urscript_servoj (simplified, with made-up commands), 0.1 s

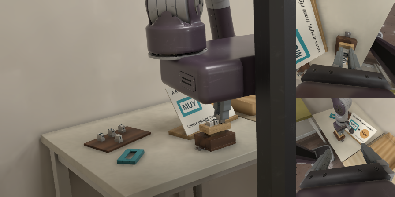R joints 57 32 4 131 53 54 -5, 305 -300 316, 36 64 -68, 93 -27 24, 94. L joints -43 49 45 59 -8 29 151, 381 -87 92, 2 8 -100, -98 -19 -4, 19. Torso joints 908. Base. Camera -917 616 578, 91 -32 -27, -36 -93 -8
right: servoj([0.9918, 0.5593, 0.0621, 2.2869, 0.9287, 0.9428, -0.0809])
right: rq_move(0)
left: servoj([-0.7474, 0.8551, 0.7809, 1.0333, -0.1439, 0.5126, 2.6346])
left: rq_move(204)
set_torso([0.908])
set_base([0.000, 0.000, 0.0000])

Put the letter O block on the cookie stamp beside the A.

right: servoj([0.9928, 0.5604, 0.0603, 2.2838, 0.9255, 0.9456, -0.0769])
left: servoj([-0.7128, 0.8635, 0.7892, 1.0413, -0.0264, 0.4623, 2.4966])
left: rq_move(255)
set_base([0.000, 0.000, -0.0003])
